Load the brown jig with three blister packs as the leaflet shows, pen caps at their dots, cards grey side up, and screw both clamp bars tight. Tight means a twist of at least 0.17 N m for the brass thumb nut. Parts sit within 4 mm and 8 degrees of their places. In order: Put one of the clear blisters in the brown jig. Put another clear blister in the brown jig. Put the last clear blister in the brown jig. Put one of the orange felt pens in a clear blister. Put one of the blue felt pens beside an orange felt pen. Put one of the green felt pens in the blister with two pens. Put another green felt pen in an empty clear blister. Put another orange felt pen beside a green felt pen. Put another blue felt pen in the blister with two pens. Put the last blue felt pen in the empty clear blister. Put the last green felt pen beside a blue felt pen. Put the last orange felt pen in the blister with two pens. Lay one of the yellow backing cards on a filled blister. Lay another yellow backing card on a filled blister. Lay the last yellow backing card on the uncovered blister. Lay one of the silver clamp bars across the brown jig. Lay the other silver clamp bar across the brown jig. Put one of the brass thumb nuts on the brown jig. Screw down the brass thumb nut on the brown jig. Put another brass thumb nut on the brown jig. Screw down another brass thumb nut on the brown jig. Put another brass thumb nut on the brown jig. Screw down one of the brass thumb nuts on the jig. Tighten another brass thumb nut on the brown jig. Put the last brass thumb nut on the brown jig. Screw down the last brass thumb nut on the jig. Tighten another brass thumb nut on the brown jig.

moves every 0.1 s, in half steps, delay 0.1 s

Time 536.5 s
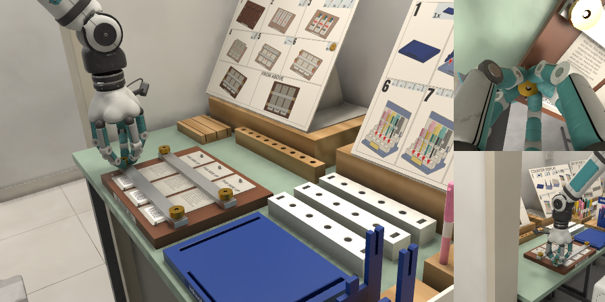C523 R440586455500600501516501401017t500484646i512492645m514506645r496518646l481496647e382447418

Rt500499500i500499500m500501500r499500500l500499500
Ri501500500r498500500l499499500
Rt500499500m499502500r498500500l499498500
Ri501501500m499502500r498500500
Rt500496500i504500500m501505500r496503500l496498500
Rt500491500i512500500m504512501r491505500l494497500
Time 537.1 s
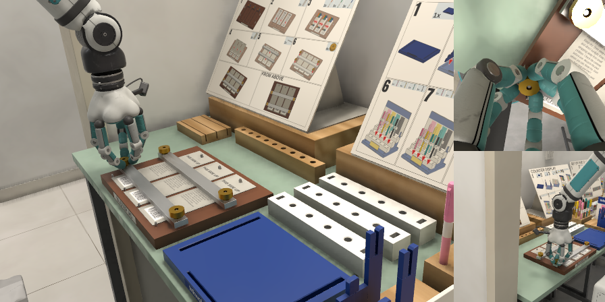C523 R439586454500600501515501401022t500482646i514490646m517507645r495520646l480495647e381447418

Rt500488500i517499499m506517500r488506500l491496499
Rt500487501i515499501m504519501r488507501l490495500
Ri511498501m502512501r491505501l491496500
Rt500495500i505499501m500506501
R500498498
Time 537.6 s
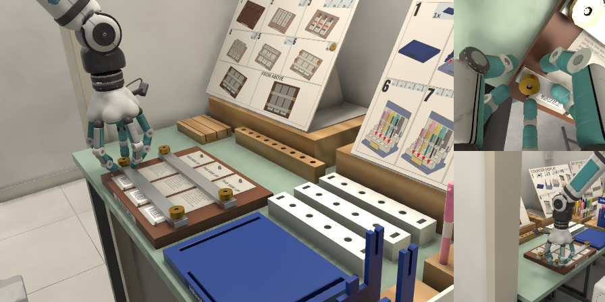C523 R439586454500600501515501401052t500466647i532489646m521528646r481528647l468490647e381447418

hold
R500494498t500499500
R500484498
R499468496
R499448494
R496434482
